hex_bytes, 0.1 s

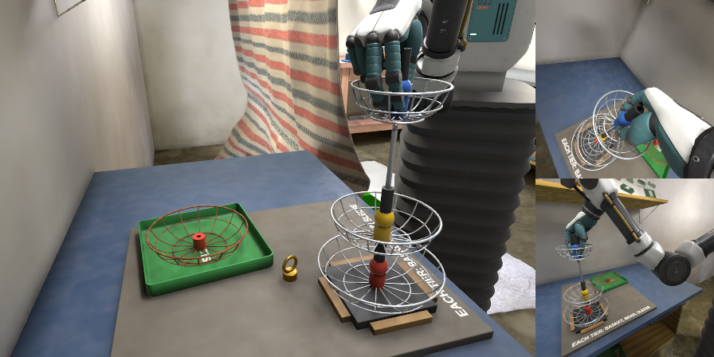R 166 102 480, 13 98 -13, -68 0 -73, 15, tips 15 31 124, 24 61 126, 7 62 124, -10 43 56, -22 42 50. Base. Camera 1290, -1 40 92, 100 2 0

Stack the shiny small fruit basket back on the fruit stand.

7F77FF82A800800800FFF800800800800800800800800800800800800800800800800800800
